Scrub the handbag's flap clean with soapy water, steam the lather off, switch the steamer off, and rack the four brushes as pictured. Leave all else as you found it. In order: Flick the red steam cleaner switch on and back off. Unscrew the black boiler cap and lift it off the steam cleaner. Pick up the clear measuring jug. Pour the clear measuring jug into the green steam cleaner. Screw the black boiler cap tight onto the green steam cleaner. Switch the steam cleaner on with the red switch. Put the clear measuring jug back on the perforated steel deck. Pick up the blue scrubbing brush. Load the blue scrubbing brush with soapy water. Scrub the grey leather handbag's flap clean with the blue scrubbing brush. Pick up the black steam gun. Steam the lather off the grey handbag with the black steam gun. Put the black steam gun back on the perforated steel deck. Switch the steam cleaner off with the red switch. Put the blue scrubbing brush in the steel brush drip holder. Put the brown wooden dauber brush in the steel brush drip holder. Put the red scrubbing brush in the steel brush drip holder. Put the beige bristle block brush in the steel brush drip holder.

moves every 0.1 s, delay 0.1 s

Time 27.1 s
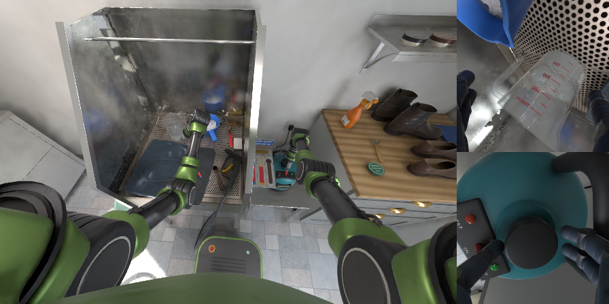C555 R598715381505599515527484595065t500458645i512539646m488541646e579622313 L440667411456558568449547428126t500575646i512426646m488426647e459643302 E505555

R499498498 L487488495482504536500
L489487498481501533500
Ri500503500 L492489499486500524500
hold
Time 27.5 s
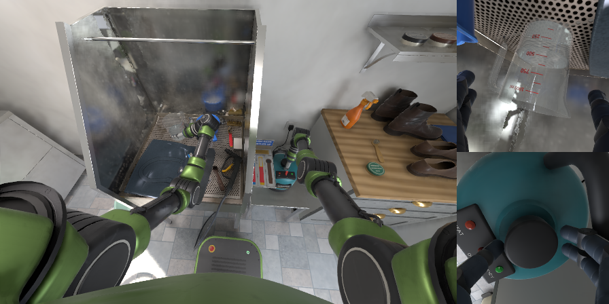C555 R598715381505599515532484593066t500458645i512539646m488541646e579622313 L435663409435548559434504425126t500575646i512426646m488426647e462640305 E505555

R499498498
hold
Ri500504501
hold
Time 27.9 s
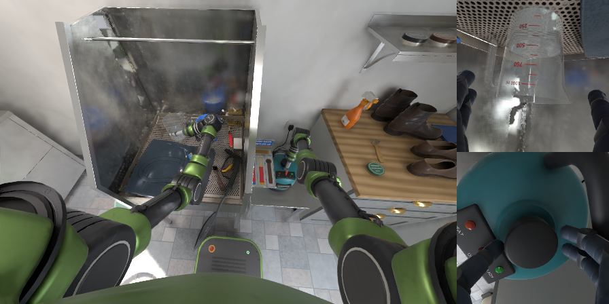C555 R598715381505599515532484593066t500458645i512540647m488541646e579622313 L435662409433547558434500425126t500575646i512426646m488426647e463640306 E505555

hold
Ri500504500
L498500499
hold
Ri500504499
hold
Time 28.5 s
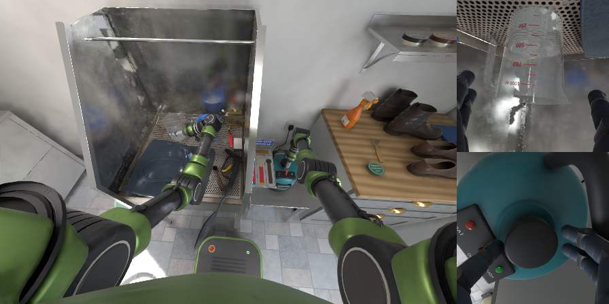C555 R598715381505599515532484593066t500458645i512540647m488541646e579622313 L435663409433547558434500425126t500575646i512426646m488426647e463640306 E505555

hold
Rt500505500i500496500m500495500 L495503503
R499498498500499500500i500495500 L490507507500499500500
R499498498500492499500t500505500m500495500 L485510511500498500500
R499498498500483499500t500499500i500495500m500495500 L484510513
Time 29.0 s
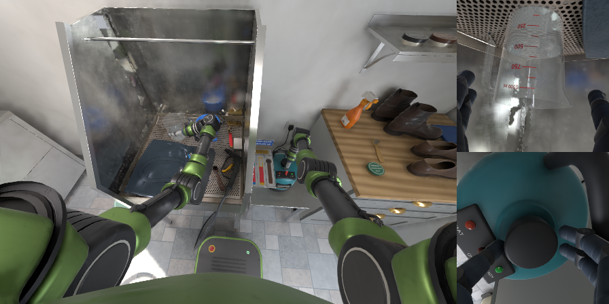C555 R598715381504599515528484595059t500460646i512536647m488537646e579622313 L432665412433547557435500424126t500575646i512426646m488426647e462638308 E505555

R500498498500470499500t500499500i500495500m500495500 L484510512500498500500
R500498498500460500500i500495500m500495500 L484510512
R500498497500453500500i500495500m500495500 L485509511500499499500
R500498497500450500500i500499500m500495500 L486508510500499499500
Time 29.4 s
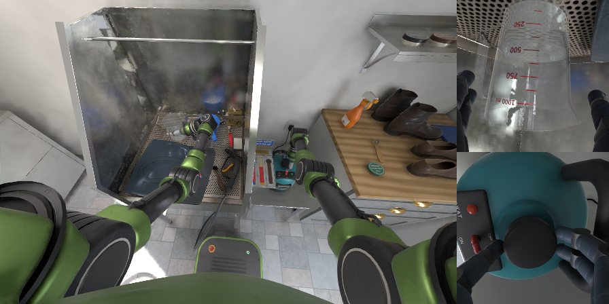C555 R598715381498599516491484598056t500459646i512532647m488532646e577623312 L427668416432547556436500423126t500575646i512426646m488426647e461634313 E505555

R500498497500450500500t500507499i500496499 L488507509
R500498497500449499500t500520496i500486496m500488497 L490506507
R500498497500449499500t500531492i500476493m500479494 L491505506
R499498498500449499500t500531491i500473492m500476493 L492504504500500500500
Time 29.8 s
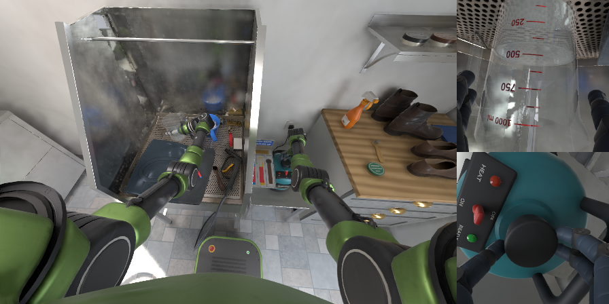C555 R598715381489599512433484572052t500463645i512533647m488531647e574630307 L423671419432547556437500422126t500575646i512426646m488426647e459631316 E505555

R499498498500450499500t500531490i500471491m500474492 L492503504
R499498498500450499500 L492503503
R500498498500449500500 L492503504
R500498497500449500500t500530491 L493503504
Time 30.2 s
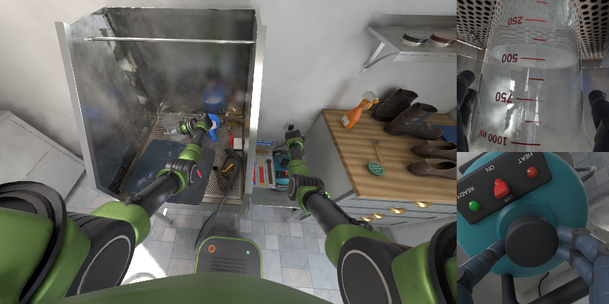C555 R598715381485599505406484530051t500463645i512533647m488531646e572635301 L421672420431547555437500422126t500576645i512426646m488426647e458629319 E505555

R500498497500449500500 L495502502
R500498497500450499500 Lt500499500
R500498497500450499500
R501498497501451500500
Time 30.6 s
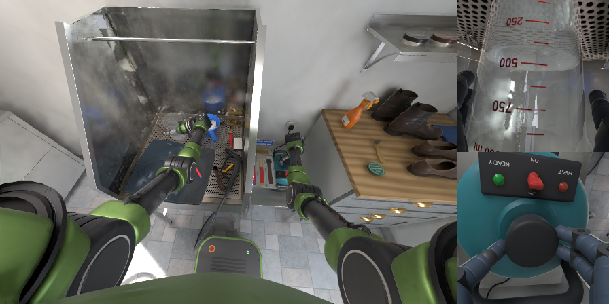C555 R598715381485599496405484474052t500463645i512533647m488531646e571640295 L420673421431547556437500422126t500576645i512426646m488425646e458628320 E505555

R501498497501457500500 Lt500499501m500501500
R501496497501466500500
R501490498500479500500
R502483498500490500500
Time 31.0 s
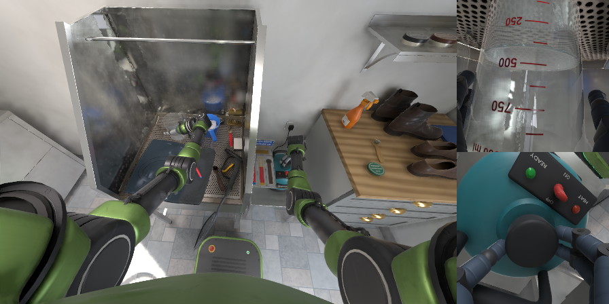C555 R598714381488599490424484437051t500463645i512533647m488531646e571643292 L420673421431547556437500422126t500575646i512426646m488426646e458628320 E505555

R500477500 Lt500499500
R499475499 Lm500501501
R499475499 Lt500499500
R499476499
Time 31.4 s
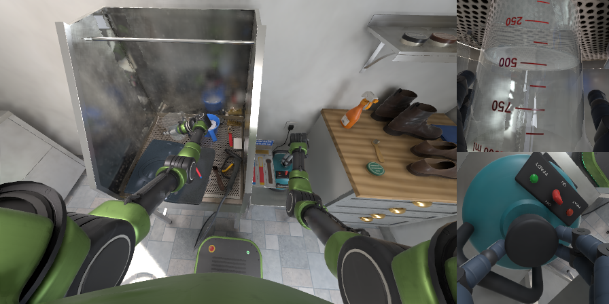C555 R598705381488599490426485435051t500463645i512533646m488531646e571643291 L420673422432547556437500422126t500575645i512426646m488425646e458627320 E505555

R500482499 Lm500502501
L499499499
Lm500503501
hold
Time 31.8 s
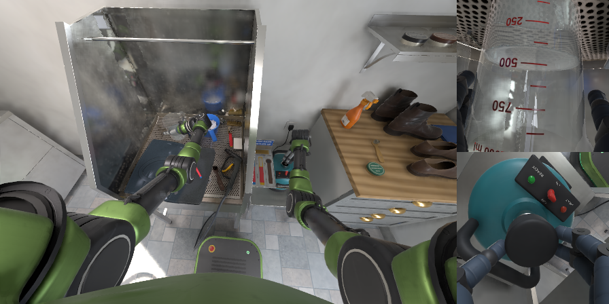C555 R598702381488599490426484435051t500463645i512533646m488531646e571643291 L420673422431547556437500422126t500575645i512426646m488426647e458627320 E505555

R499499499
hold
R498498490499500499500t500529492i500472492m500475493 Li500505500m500500499
R496495474497499496500 Lm500499500
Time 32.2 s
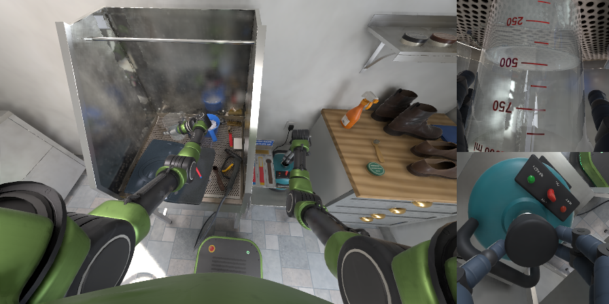C555 R598702380489599489426484435051t500463645i512533647m488531646e571644290 L420673422431547556437500422126t500575645i512429647m488427647e458627320 E505555

R493493459496499494500t500528493i500473493m500476493 Li500505500
R492491451495498493500t500527493i500474493 Li500505500
R492491449495498494500m500477493 Li500505500
R492491448494498494500 Li500505500
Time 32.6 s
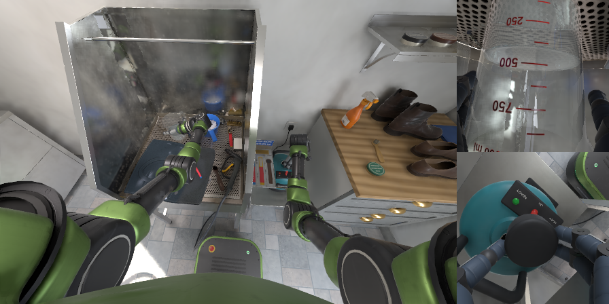C555 R596699364496599484426487434052t500463645i512532647m488531646e567650279 L420673422431547556437500422126t500575645i512435647m488424646e458627321 E505555

R492492448494499494500 L499497498t500495502i500503501m500505502
R492492448494499494500 L499493497t500483505i500511502m500514504
R493492448494499494500 L499489496t500471507i500520504m500522506
R493491448494498495500 L500486495t500469506i500525503m500523505
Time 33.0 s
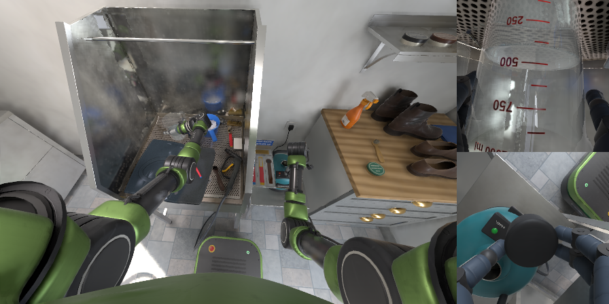C555 R594697349503598479426488434052t500463645i512532647m488531646e564655265 L420672421432547555437500422121t500571647i512435647m488430648e458628319 E505555

R493491448494498495500 L500485494t500470505i500527503
R493491448494498495500 L501484494
R493491448494499495500 L500484495i500528502
R493491448494499495500 L500485495
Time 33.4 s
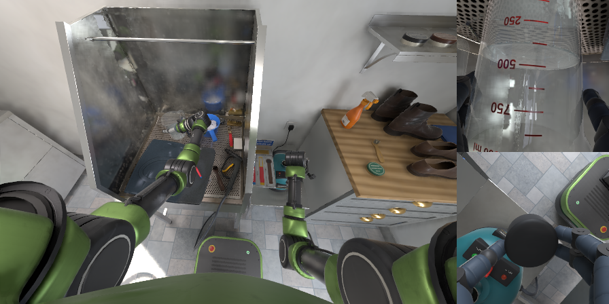C555 R591694330510596472427488433052t500463645i512532647m488531646e561658252 L420667420432547556437500422118t500569647i512435647m488431648e458631317 E505555

R493491448494498495500 L500486495
R493491448494498495500 L500485495
R493490448494498496500 L505484490502502499500
R493490448494498496500 L514483482504505498500
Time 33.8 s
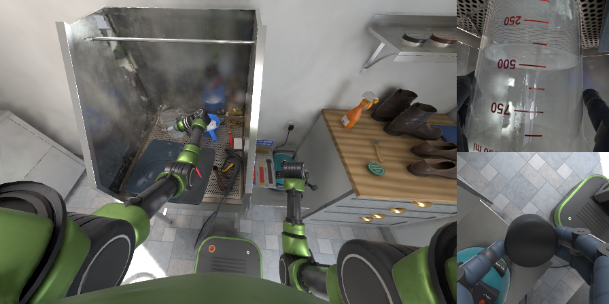C555 R589691313516593466428488432052t500463645i512532647m488531646e559658238 L421663418432547557436501423118t500569647i512435647m488431648e458633315 E505555

R494490448494498496500 L521483473506509497500
R494490447494498496500 L525483468508511497500
R495491456495499497500 L525484464508512498500
R497494472 L524487463507512498500
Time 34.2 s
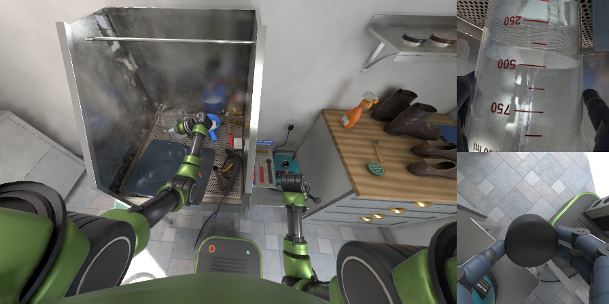C555 R587688298520590462428487432052t500463645i512532647m488531646e558657224 L428659410441545567428508431118t500569647i512435647m488432648e458644301 E505555

L524490463506513499500
L524493464506513500500
L525495463506514501500
L524495462505514501500
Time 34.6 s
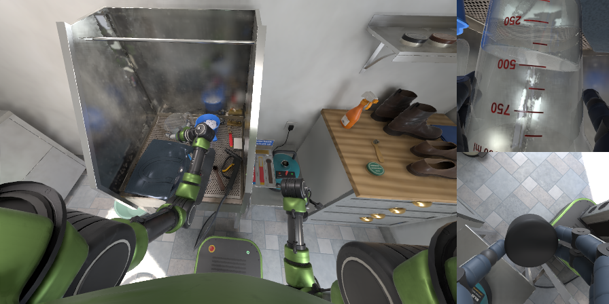C555 R587687296520590460428486432052t500463645i512532647m488531646e558657222 L436656398452541578419513443118t500569647i512435647m488432648e457652284 E505555

R500500499 L524496461505514501500t500473504i500529502
L523497461504514501500
L524499462504515502500
L523499462504515502500
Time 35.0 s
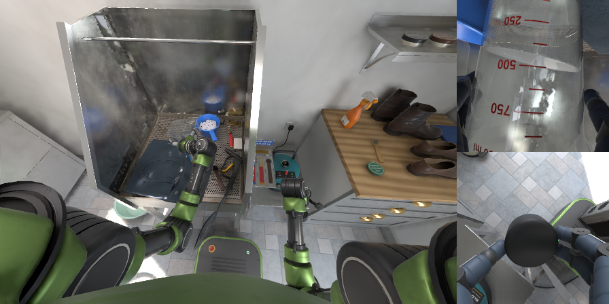C555 R587688296520590460428486432052t500463645i512532647m488531646e558657222 L446656385467536587409514460118t500569647i512436647m488432648e454657267 E505555

L523499462504515502500
L523499462503515503500
L523499462503515503500
L522499462503515503500
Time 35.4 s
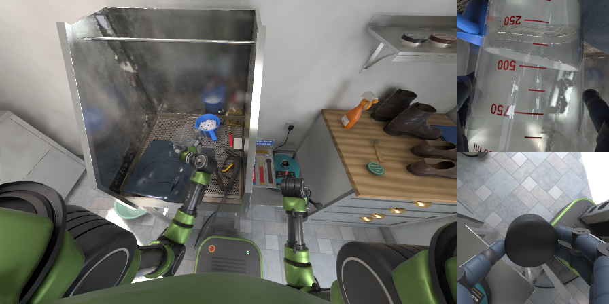C555 R587688296520590460428486432052t500463645i512532647m488531646e558657222 L453656374480532592404512475118t500569647i512436647m488432648e449659250 E505555

L522499462503516503500
L522500462502516503500
L522500462502516503500
L522500462502516503500
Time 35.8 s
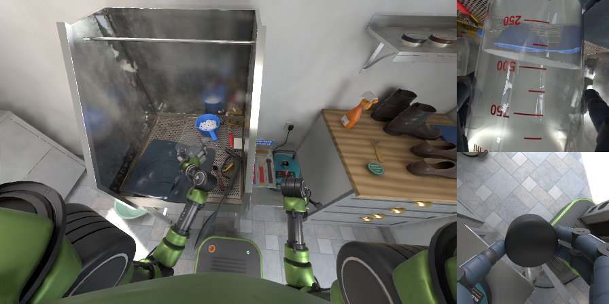C555 R587688296520590460428486432052t500463645i512532647m488531646e558657223 L461656361498529596400508495118t500568647i512436647m488432648e441657236 E505555

L522500462502517503500
L521499462502517503500
L521499462502518504500
L520499462502518504500i500530503m500517504
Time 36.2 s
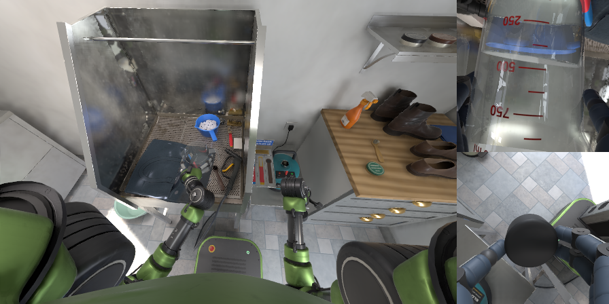C555 R587688296520590460428486432052t500463645i512532647m488531646e558657223 L468657350513528595401505512118t500568647i512436647m488432648e430652224 E505555

L520500463502518503500
L520499464501517503500
L520499465501517503500
L520499465501518503500
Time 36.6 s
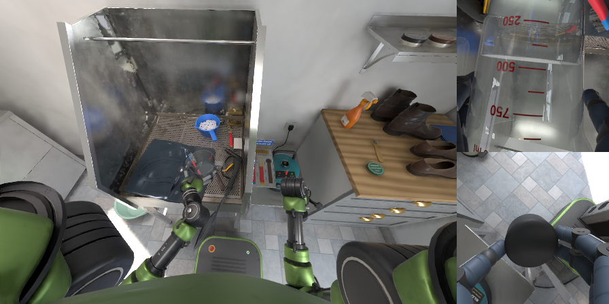C555 R587688296520590460428486432052t500463645i512532647m488531646e558657223 L476657336533528590406500534117t500568647i512436647m488432648e418646217 E505555

L519499466502518503500
L518499466502518502500
L518499467502518502500
L518500467502518502500
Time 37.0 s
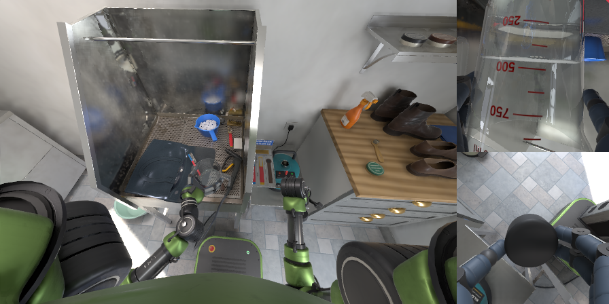C555 R587688296520590460428486432052t500463645i512532647m488531646e558657223 L483657325550527582415497553117t500568647i512436647m488432648e406639214 E505555

L518500468502518502500
L517501469501517502500
L517501469501517502500
Rt500526494i500475493 L518502469501518501500
